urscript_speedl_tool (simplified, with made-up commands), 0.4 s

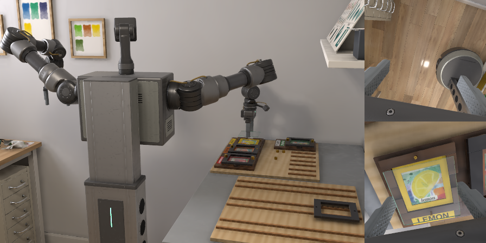R 336 570 2111, 0 100 0, -29 0 -96, 99. L -650 420 2180, 0 100 0, 97 0 -24, 110. Base. Camera 650, 0 23 97, 100 1 0

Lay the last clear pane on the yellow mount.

right: speedl(in_tool([-0.010, -0.006, 0.076, 0.11, -0.08, -0.02]), a=5)
right: rq_move(35)
left: speedl(in_tool([0.000, 0.000, 0.000, 0.00, 0.00, 0.00]), a=5)
left: rq_move(0)
set_base([0.000, 0.000, -0.002])
